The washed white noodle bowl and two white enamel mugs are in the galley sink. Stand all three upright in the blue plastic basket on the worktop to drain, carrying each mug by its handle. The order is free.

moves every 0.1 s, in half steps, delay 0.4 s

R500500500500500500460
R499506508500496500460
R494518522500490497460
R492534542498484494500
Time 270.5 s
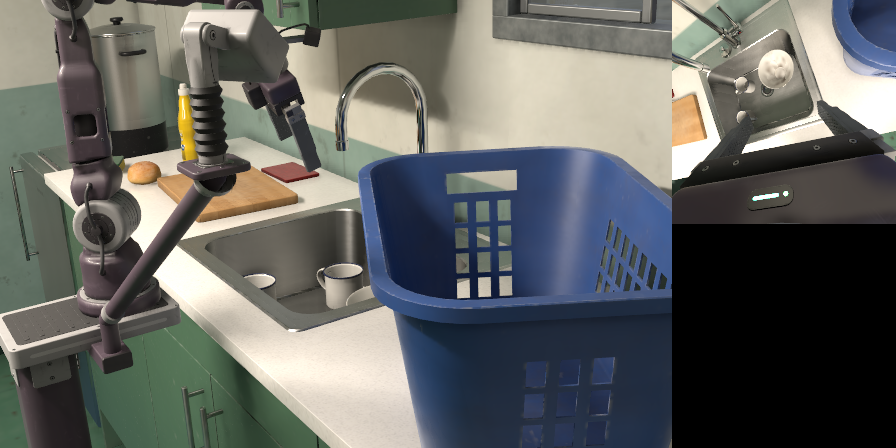C519 R478588592522592533539522411110e402519568

R487546558497476492460
R484560574498470491470
R480568584498464491500
R476574590498462491500
R473578589497460490500
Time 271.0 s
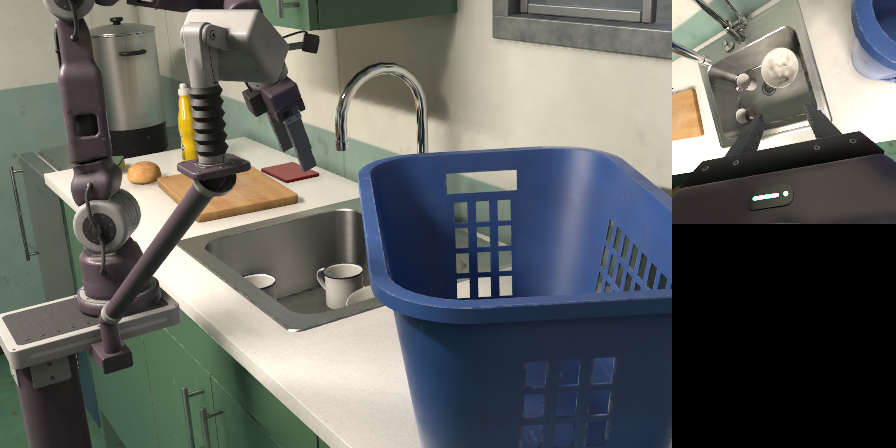C519 R477592598522592534546520414070e402519569

R472582588498460491500
R471582583498458494500
R470584579496458495500
R470584575495458497500
R467586572494458499500e575528560
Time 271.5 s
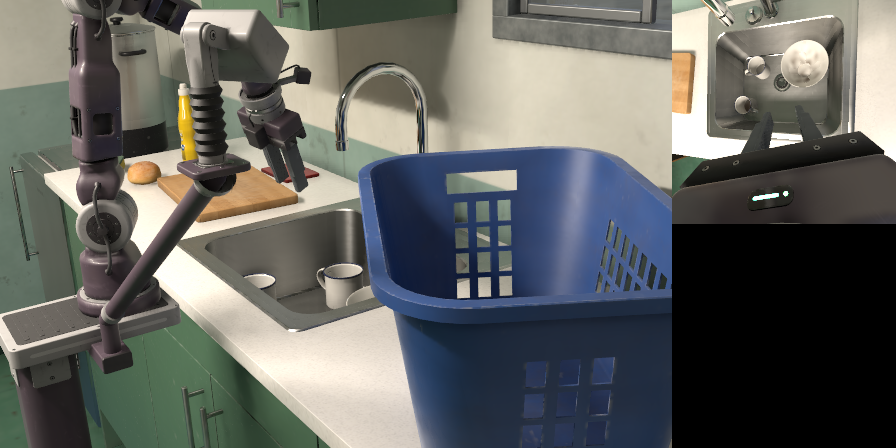C519 R472610618518591537572514432039e409519570

R466588567491458502500e567536579
R464592564490458503500e557542595
R464592561488460501500
R464594558486462501500
R465594556484462502500
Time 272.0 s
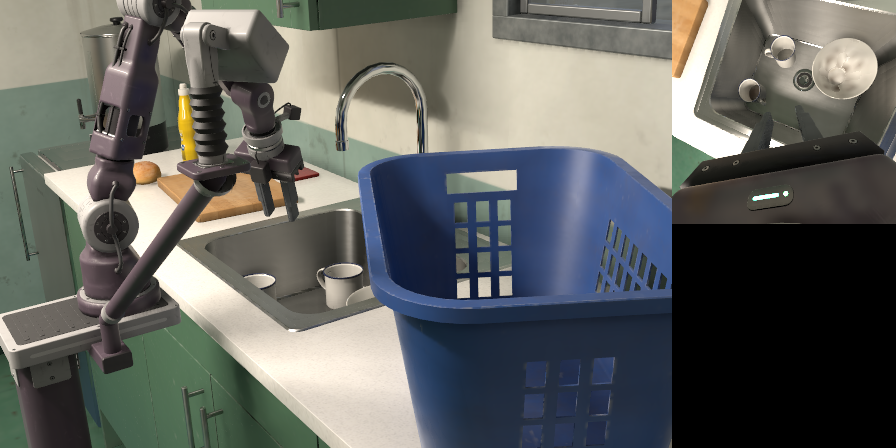C519 R465631637506593537591510460039e428524579

R465590550484464502500
R467586546486466501500
R471574541488470501500
R476562534490476500500
R480550526491480502500
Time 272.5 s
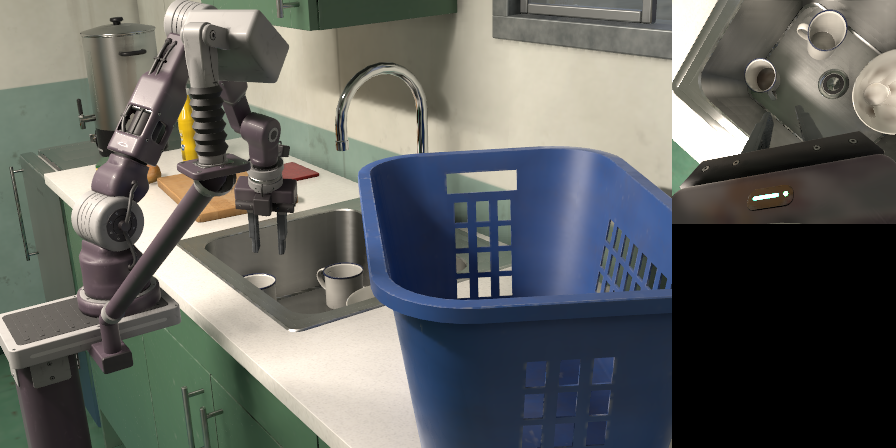C519 R456654651493596526599509491039e439536603

R485538520493486501500
R490524513496490501500
R497510505499496498500
hold
hold
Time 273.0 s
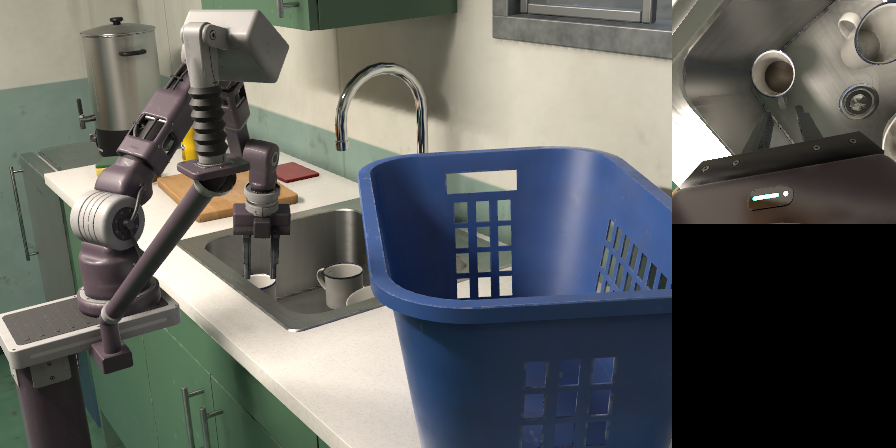C519 R449670659488598513599511513039e441550620

R500504500
R497520502
R492540503
R491558505
R494568505
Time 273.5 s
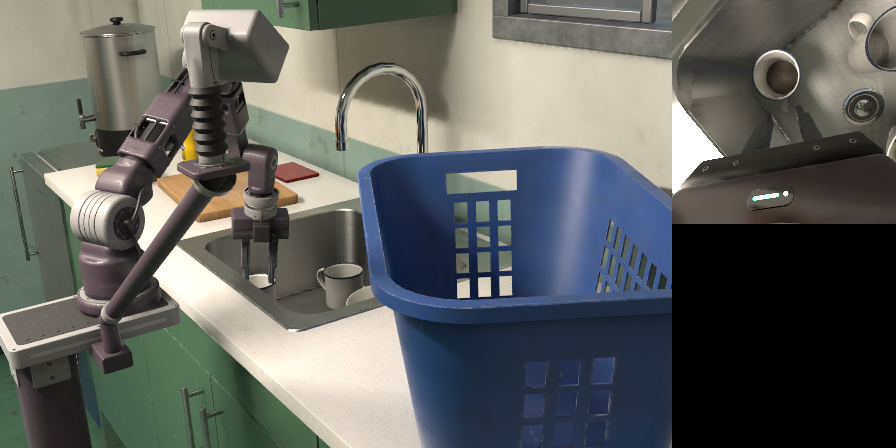C519 R448672661488599512598510515039e441553623

R495564504
R497554502
R497540502
R498530501
R498516501
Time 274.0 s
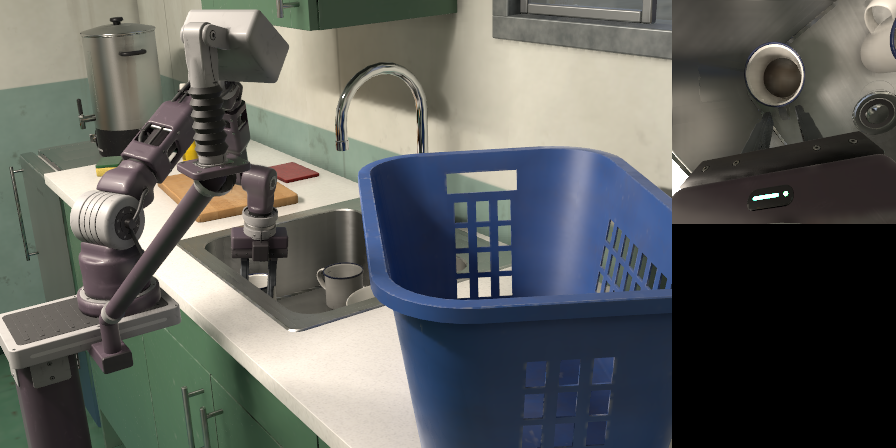C519 R447684662488599512598510515039e442561629

hold
hold
R500500500500500500460
hold
hold
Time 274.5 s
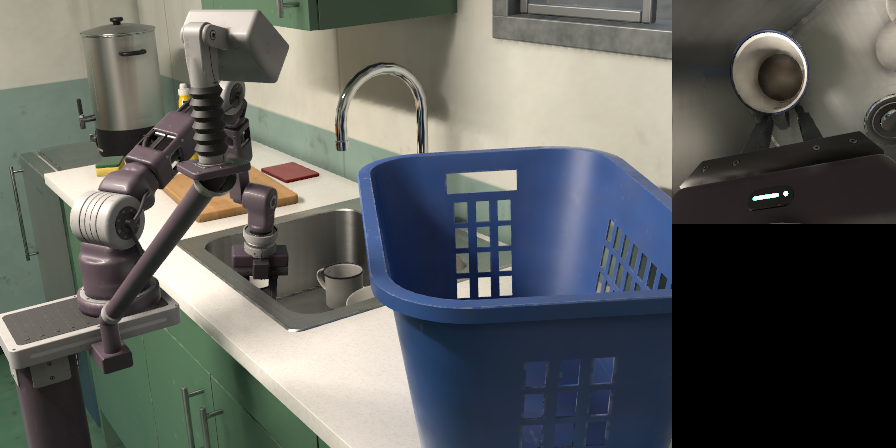C519 R446692662488599512598510515039e443569633

hold
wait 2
R500496500
R500484500
R500468500
R502450499
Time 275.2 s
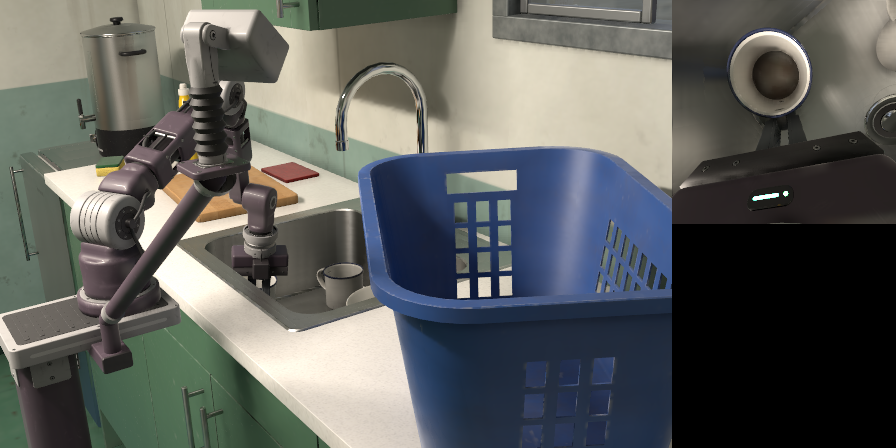C519 R446692662488599512598510515013e442569633

R508436494500502497500e494446469
R515426486501504494500
R521426478502508493500
R524434476502508493500
R521450478501508494500e479460476
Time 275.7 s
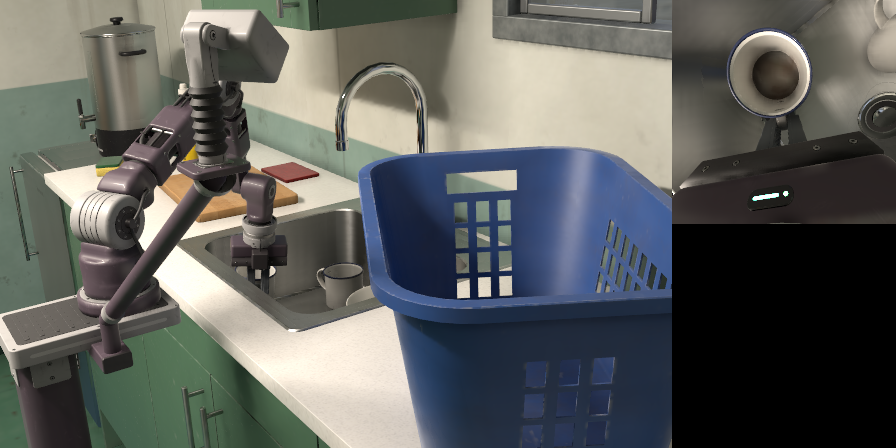C519 R447685662488599512598510515013e441564631

R512472486
hold
hold
hold
hold
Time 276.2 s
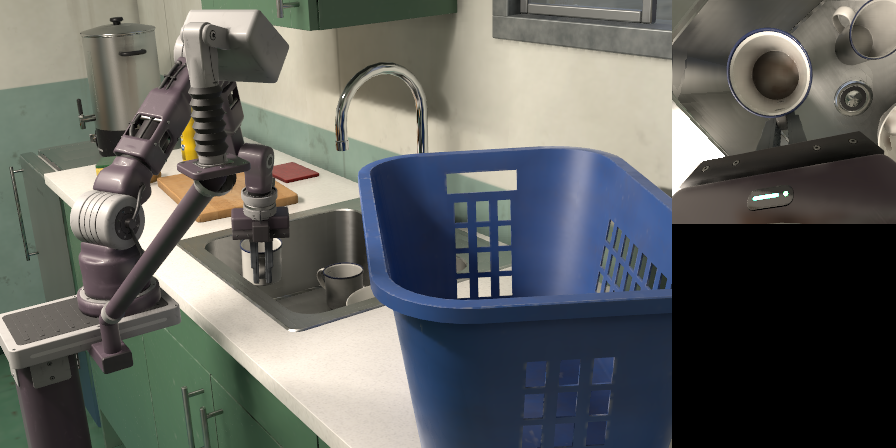C519 R451670657494599514599504509013e438550622

R505486491499504498500
R513470477498508497500
R523450462495512497500
R529438449495516497500
R536424439495520497500
R540414431493524495500
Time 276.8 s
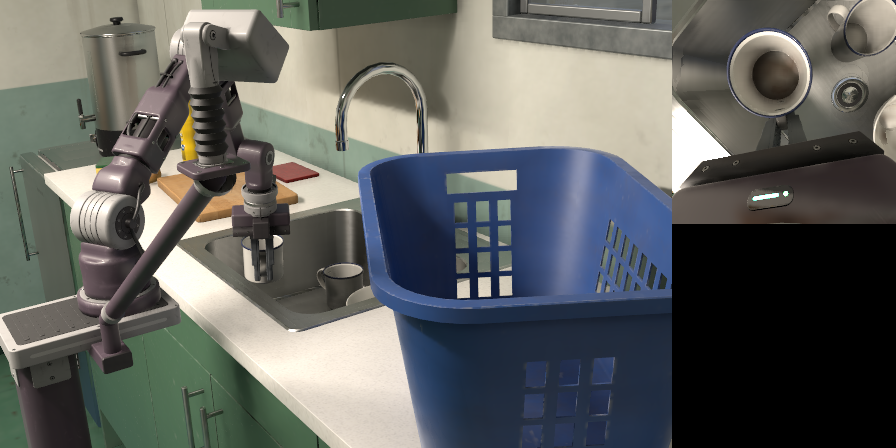C519 R452668655495599513600504507013e436549622

R542410427495524497500
R540408428495526497500
R539408426496526498500
R539408426497526500500
R539408426500526500500
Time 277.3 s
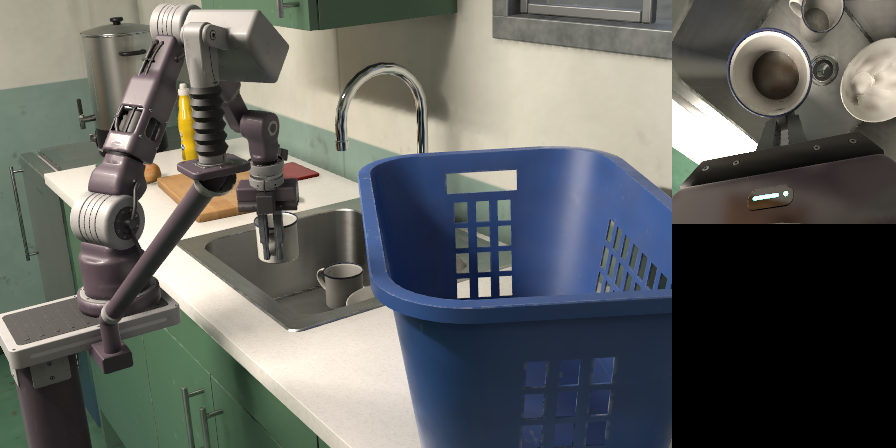C519 R460650642500600509600500492013e432537610

R540408428500526500500
R541408430499526498500
R543408431499528498500
R545408431499528498500
R547406433498528501500
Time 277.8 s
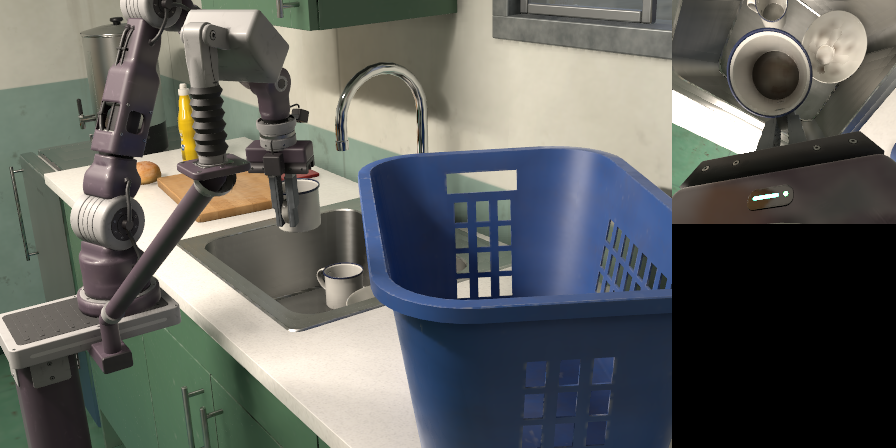C519 R470628624503600508595499470013e426526593

R549408433498528501500
R551410435500528500500
R552410434500528500500
R554412432500528500500
R557416430497530500500
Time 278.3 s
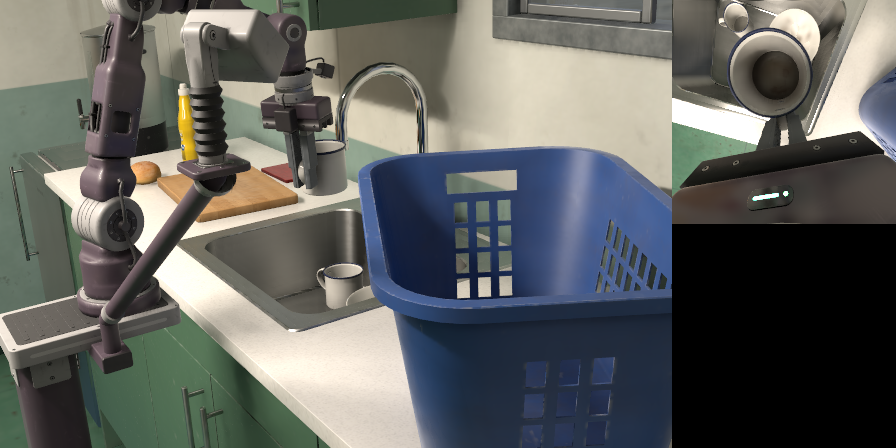C519 R480605607505600507586499449013e421522581

R559420426499530498500
R561430422499530498500
R566438413499530498500e577526488
R568458409499530498500
R572476403500530500500
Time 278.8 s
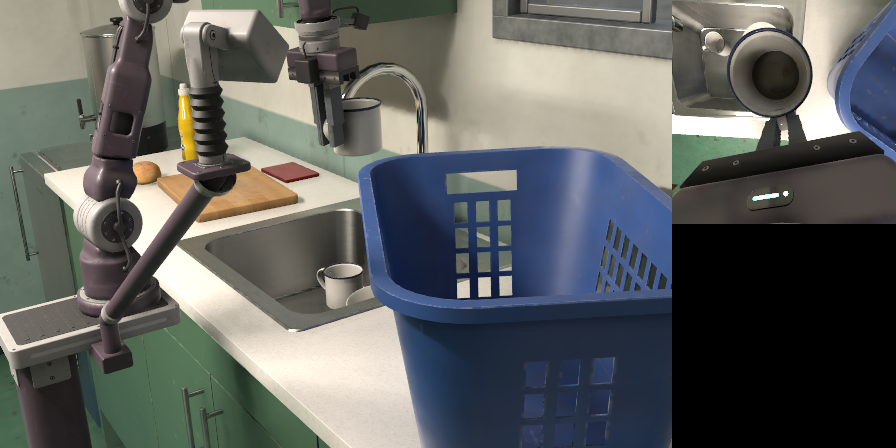C519 R493584591506600505571500430013e426523579

R574502404500526500500
R577524407499524498500
R576550418499520498500
R572570433499518498500
R567588450500514500500
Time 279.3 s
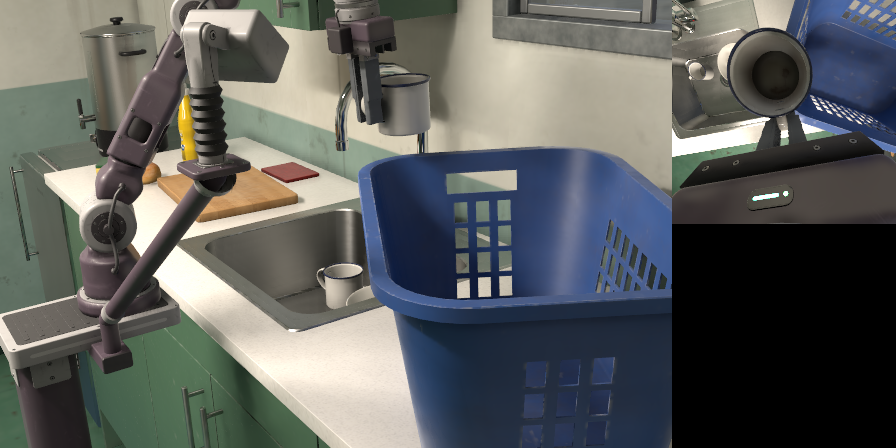C519 R509572570507600504552500415013e446531576

R563598463500510500500
R556604474500508500500
R549608482499506498500
R543614487499506498500
R538616490499504498500
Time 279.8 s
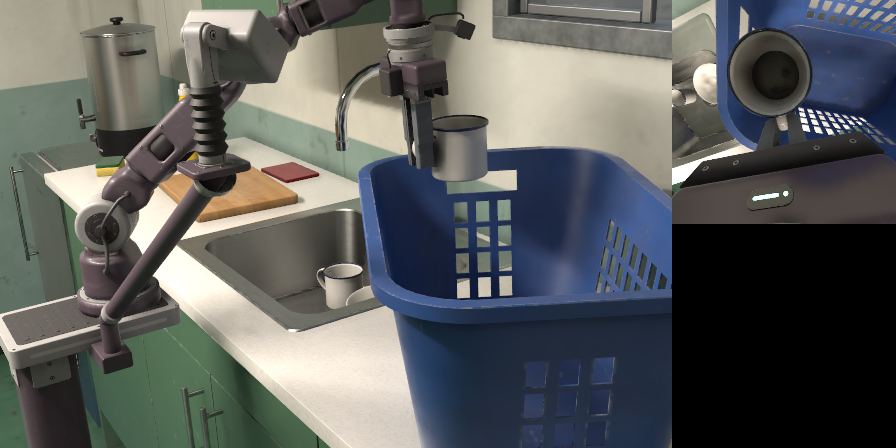C519 R526588552507600503538500408013e466546567

R531616494499504498500
R523610497
R517602499500502497500
R513594500
R506582501
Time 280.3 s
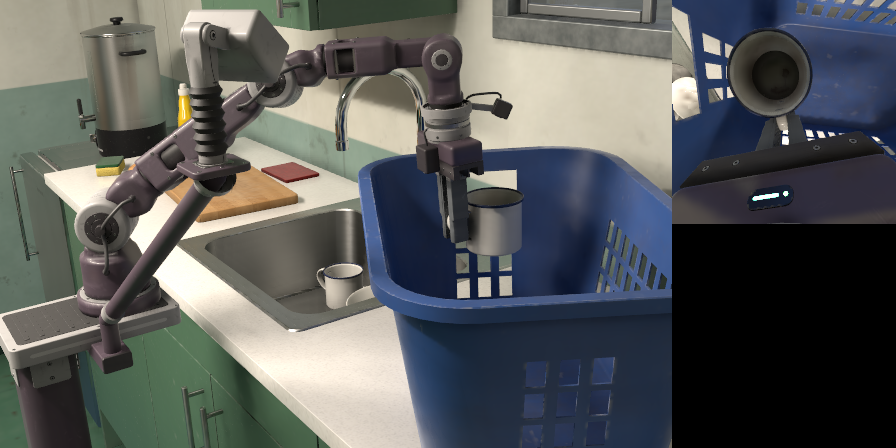C519 R536615548506600502533500406013e473555566

R501572502
R500560500
R500548500
R500538503
R500528503
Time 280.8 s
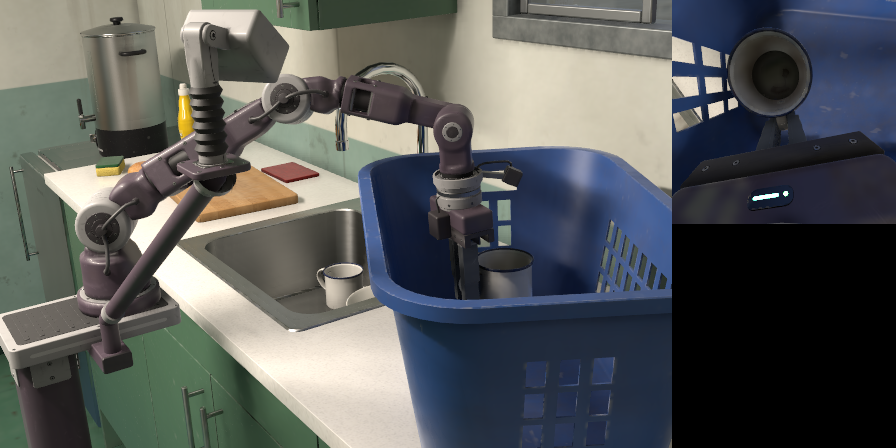C519 R540639548507600502532500405013e477561568

R501516502
hold
hold
hold
R500500500499500498527
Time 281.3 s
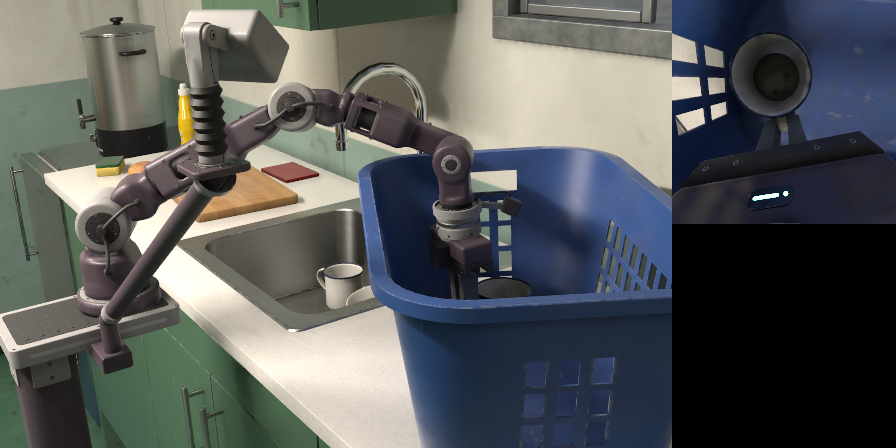C519 R540649548507600502532500405013e479565569

hold
hold
hold
hold
hold
R500492500
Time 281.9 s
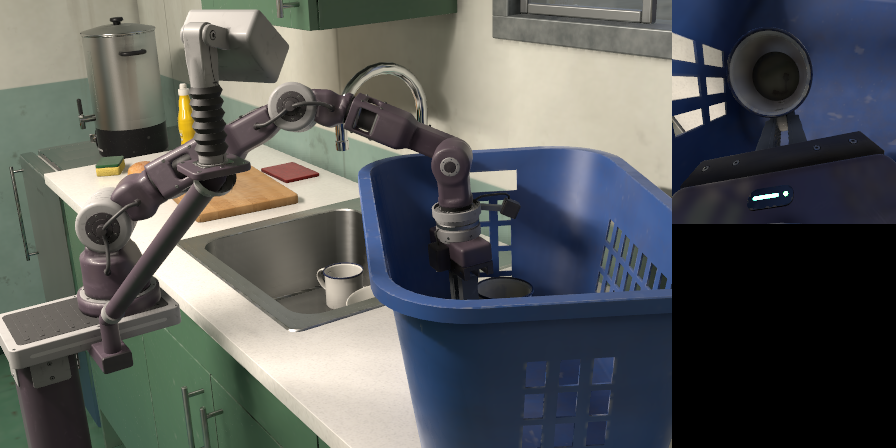C519 R540649548508600502532499405018e479565569

R500476500
R499452498
R499430498
R498410501
R498396507499496496500
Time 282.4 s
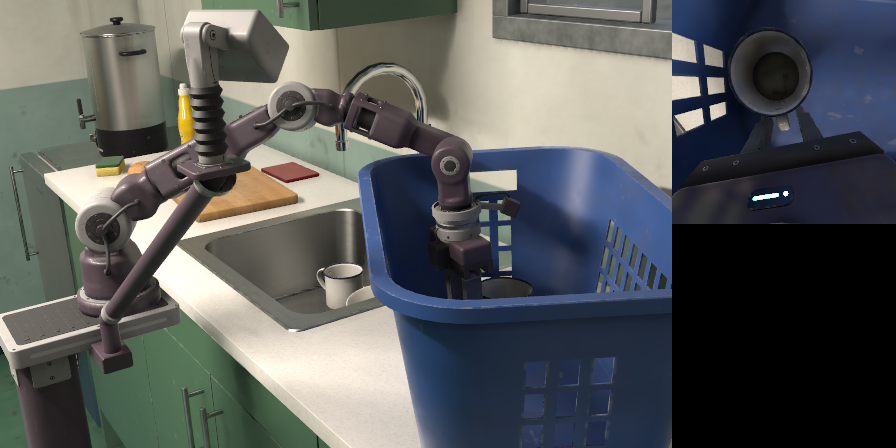C519 R540648548508600502532499405040e479565569

R497388512499492488500
R498384520499488483500
R495384527498486478500
R493386531497484474500
R490388539498482471500
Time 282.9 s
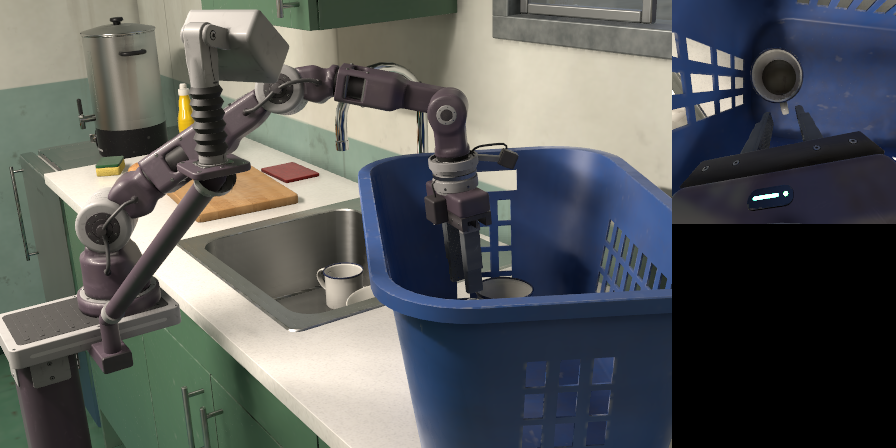C519 R539628549510599501534498406040e475558569

R488390543497478470500
R483396549495476471500
R476402557494474469500
R471418566492474471500
R465434576491472472500
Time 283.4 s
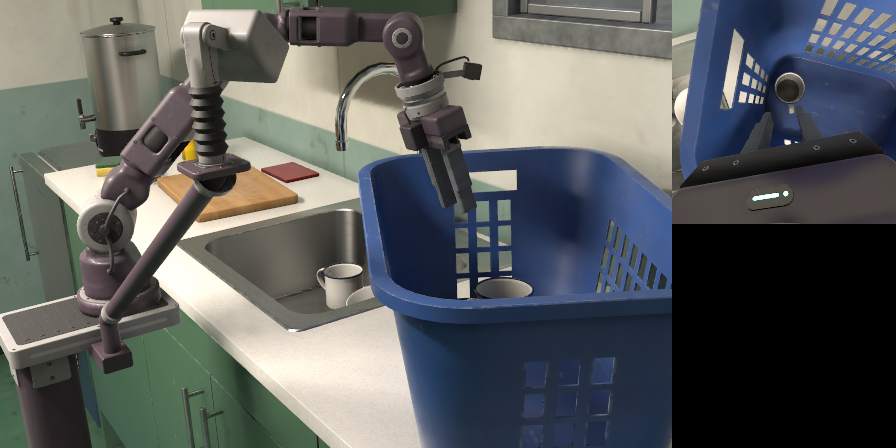C519 R538600556530595502544488411040e460541572

R461456584490470475500
R458480592488468479500
R456510596486468483500
R456536596485468487500
R459556590484468490500
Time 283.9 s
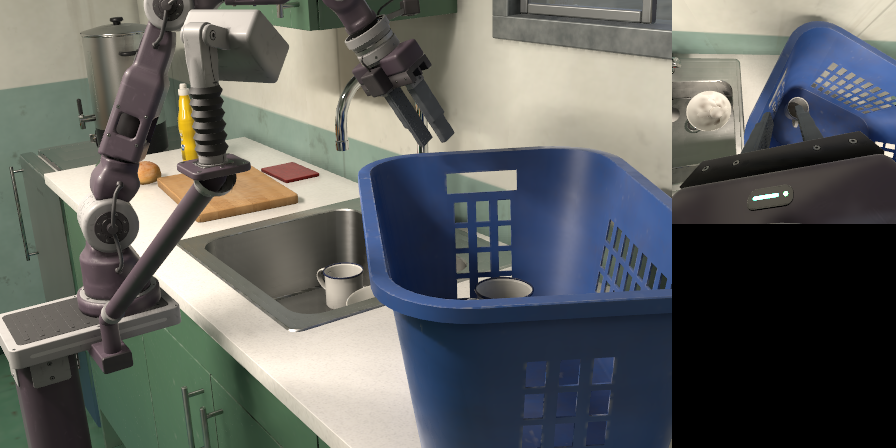C519 R531579572553585506558469424040e437526577

R461572584485468494500
R464584577486468498500
R467592569486470501500
R469598565485472504500
R468602560485474507500
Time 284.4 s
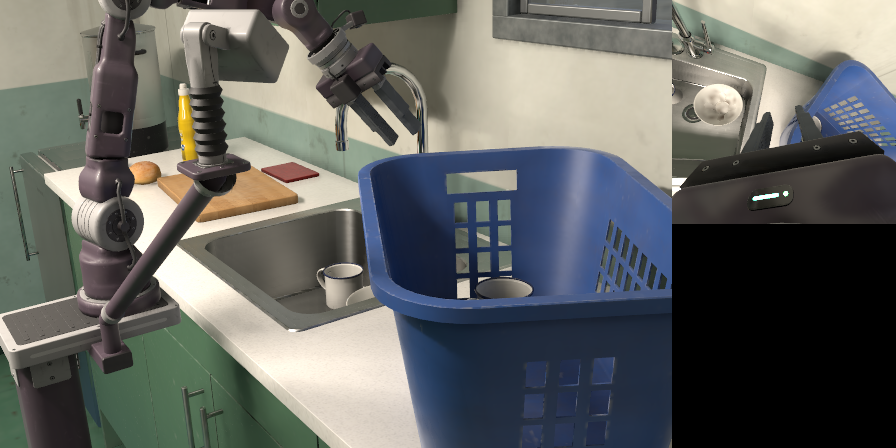C519 R520585594561578511570452447040e420521577

R469604555486476508500
R468604553486476508500
R467606549488478507500
R466606547487480505500
R465606543487482505500
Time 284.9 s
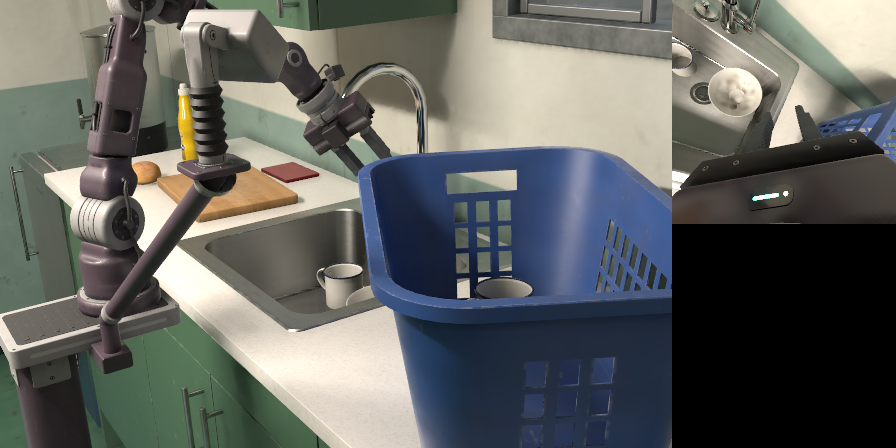C519 R513609610557581515581449472040e422523585

R462606542487482505500
R462604540487482505500
R461604538485482504500
R462600535487484503500
R463592531488486501500
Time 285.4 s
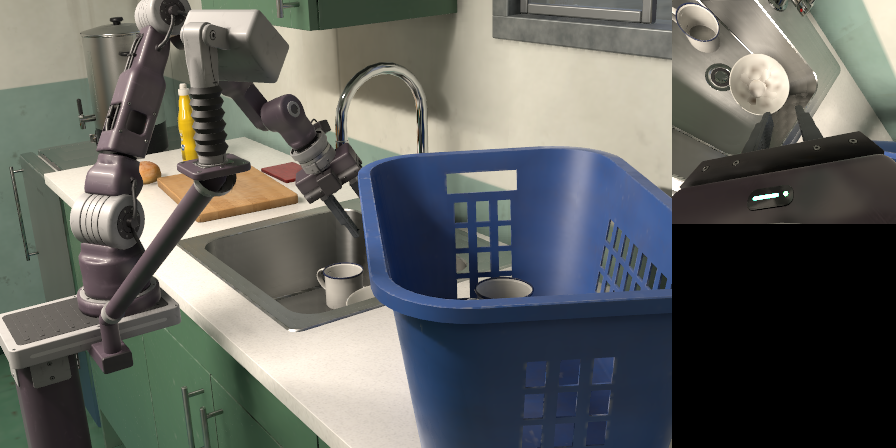C519 R505635622550585514587450492040e427532604

R467580526490488500500
R472568522491490502500
R478554517494492502500
R483542514496494501500
R489528509
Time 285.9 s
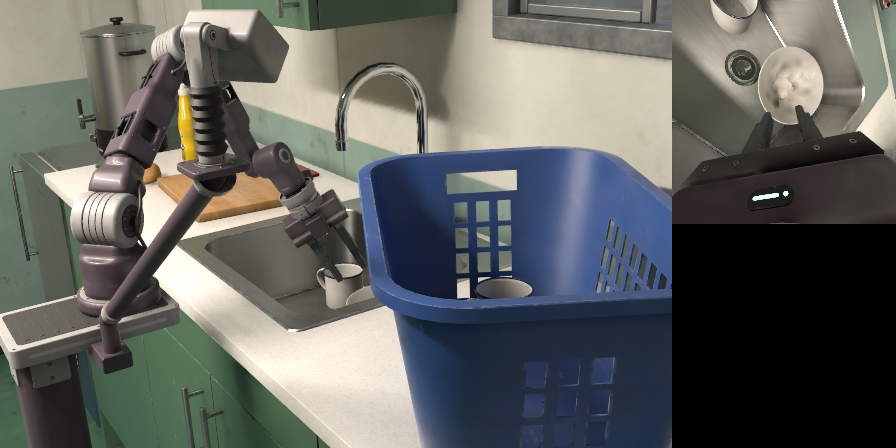C519 R496659631547588510587452510040e428548625

hold
R498502501
hold
hold
R508514501
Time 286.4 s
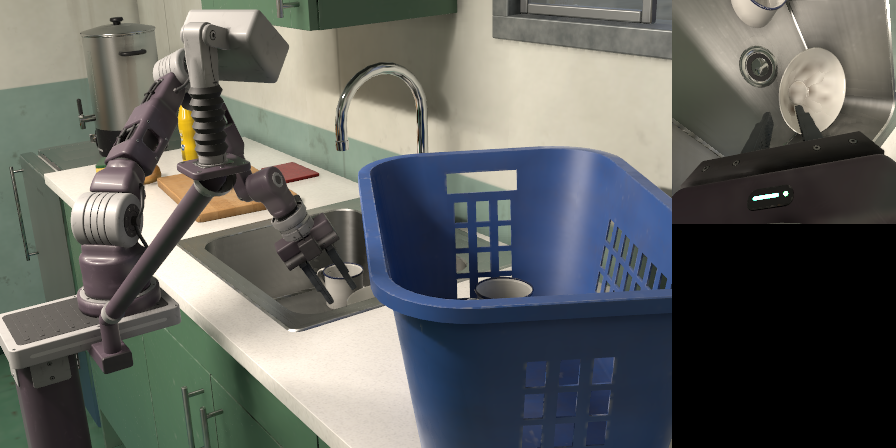C519 R491670634546588509587453516040e425560635

R517530502
R525548503
R529554505
R529556505
R527552505e524554514
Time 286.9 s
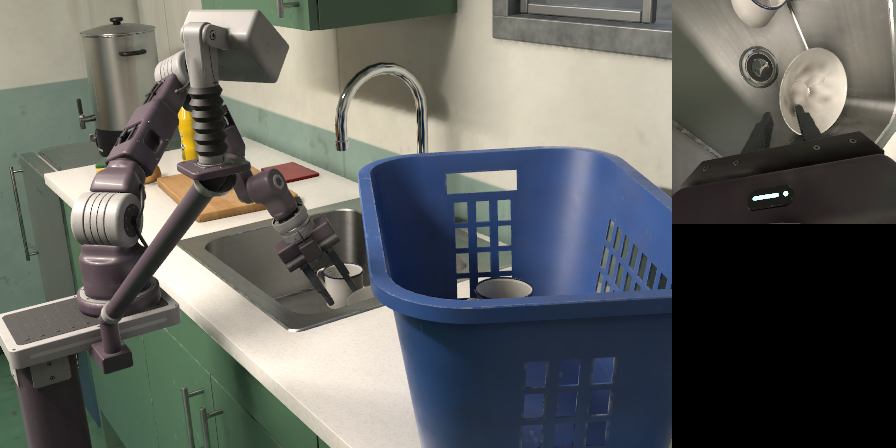C519 R492672634546588509587453516040e426561635

R522544503e520548512
R518536504
R515528503
R511520501
R507510502
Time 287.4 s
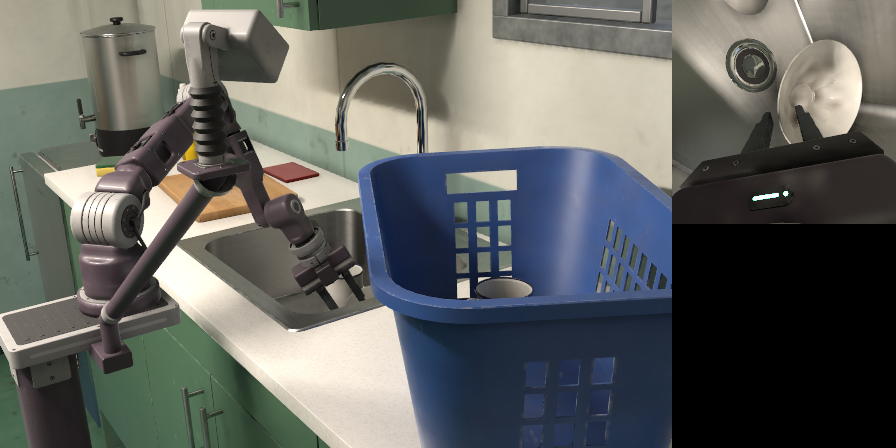C519 R499685635546588509587453516040e434573639

hold
hold
R500500500500500500460
hold
hold
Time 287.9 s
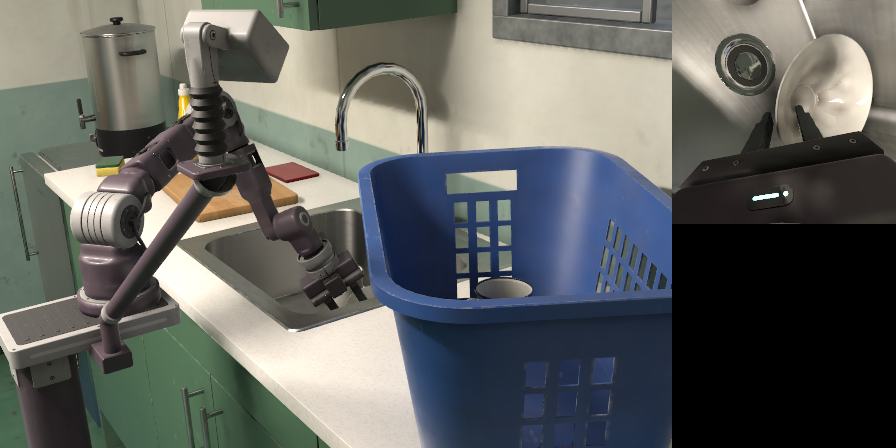C519 R502690636546588509587453516040e437580640

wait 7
R497504500
R497494500
R496480498
R494458499498498507500
R493436498500500503500
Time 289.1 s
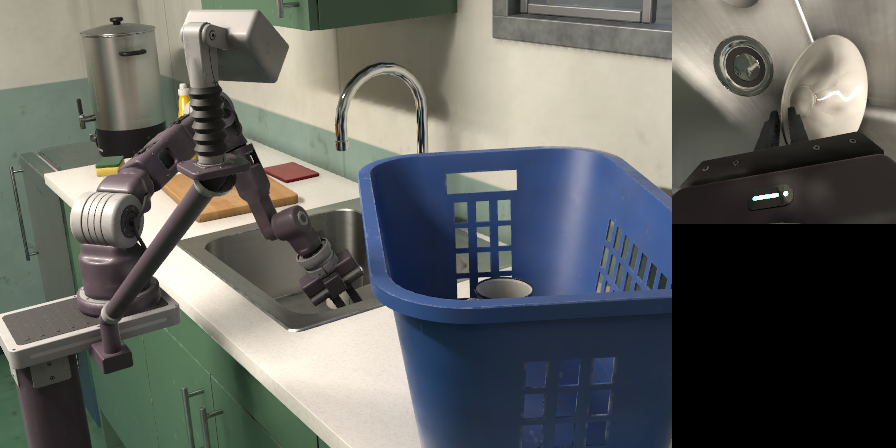C519 R502689636548587510586451516015e435580641

R491418495499500496500
R489408493501500492500
R489420493503500490500
R493436495503502490500
R496464495
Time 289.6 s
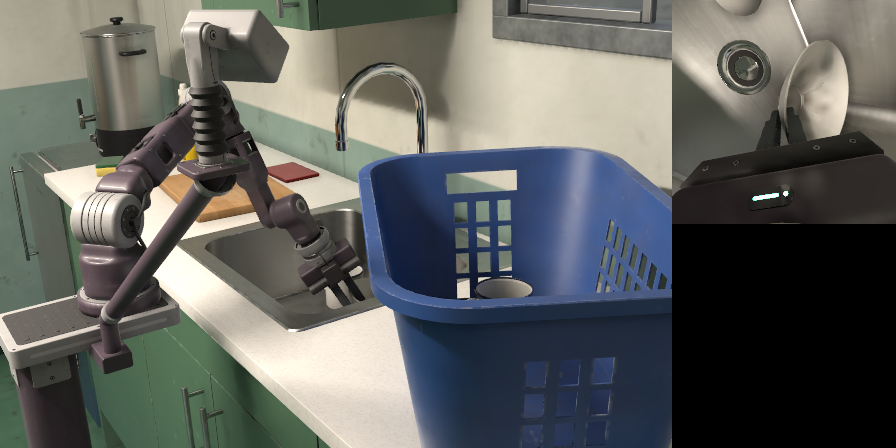C519 R501682636547588509586452517013e435572638

hold
hold
hold
R508480497501500492500
R517462492501500489500
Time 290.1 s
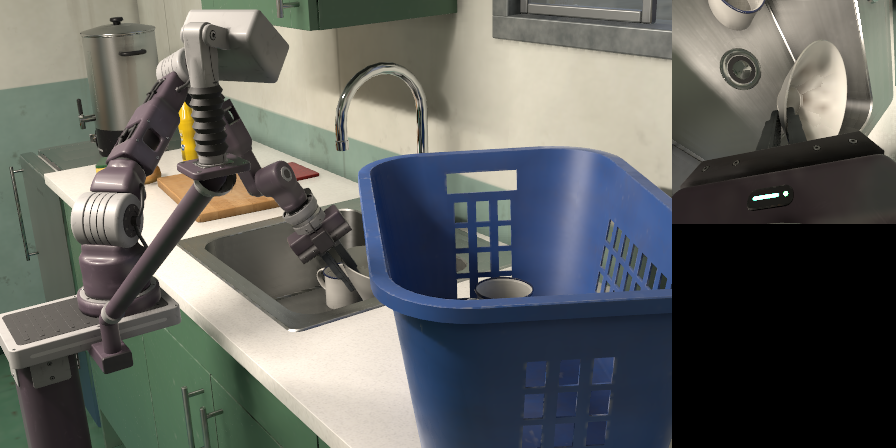C519 R499665634551585509584448516013e427559634

R529438485500500484500e478480494
R538424480501500482500e477472487
R544404475501500479500e477464480
R547396473501502479500e481456469
R548388470501502482500e484448460
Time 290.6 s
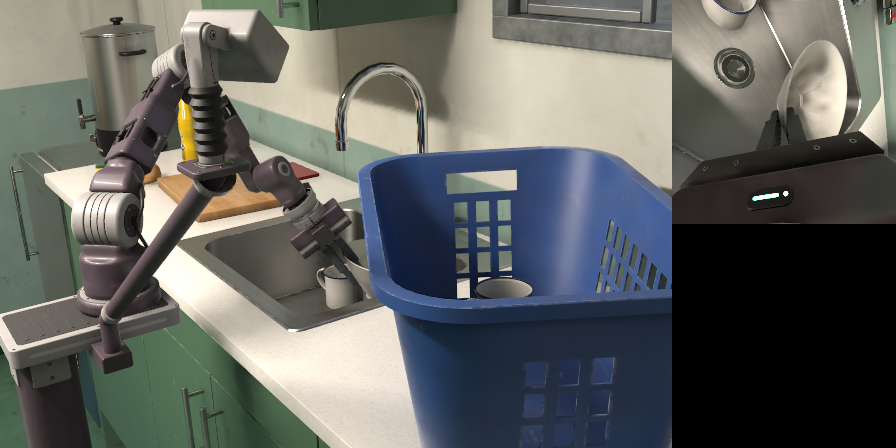C519 R501661633554583510582445515013e425558634

R545386467500502484500e489444450
R541388465501502489500e492442441
R537390463501504492500e492444435
R536386462502504493500e493444427
R532386463502504493500e492448422
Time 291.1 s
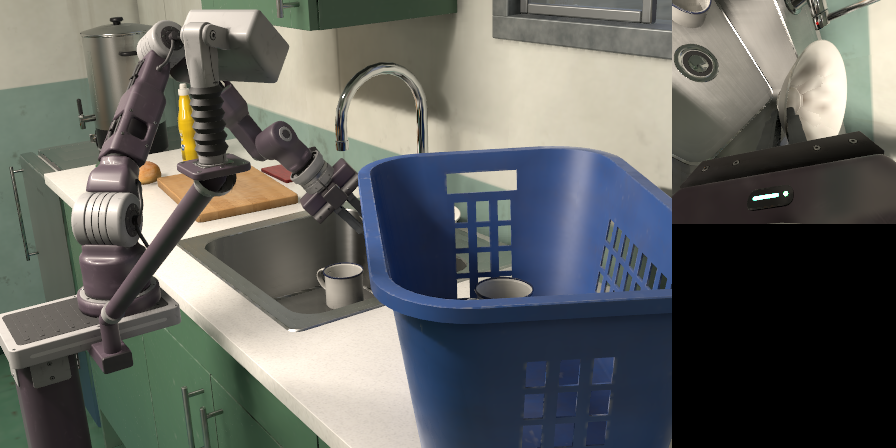C519 R512637627566575509573434515013e421547626

R531386458501506494500
R529388457501508494500
R528388455501508494500
R529390452501510494500
R531394445501516494500
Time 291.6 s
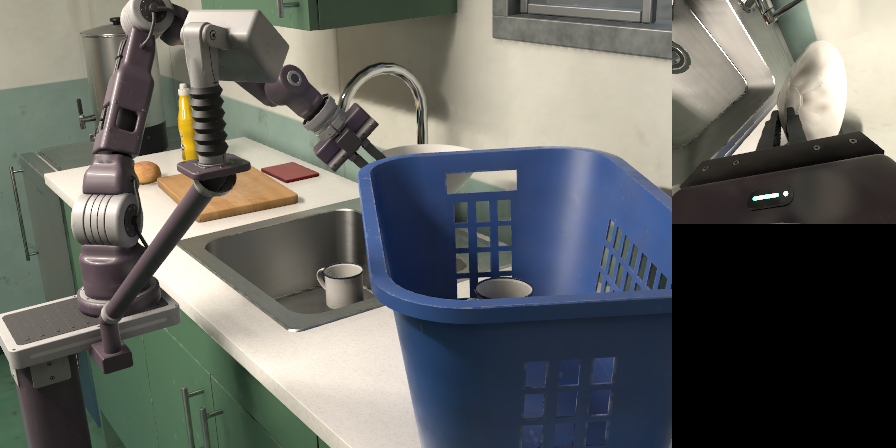C519 R520610617568572507572431512013e420532608

R536400439501520494500
R540412428501524494500
R545426414500526497500
R548448399500530497500
R549470391500532497500
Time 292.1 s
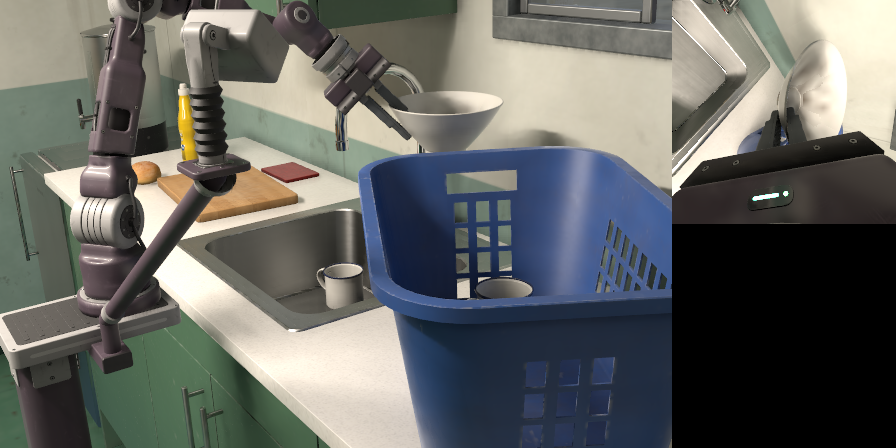C519 R527583605570572500572431504013e420525592

R547488385499532496500
R544500384498532497500
R542510385498530497500
R542516385498530497500
R540522382499530496500
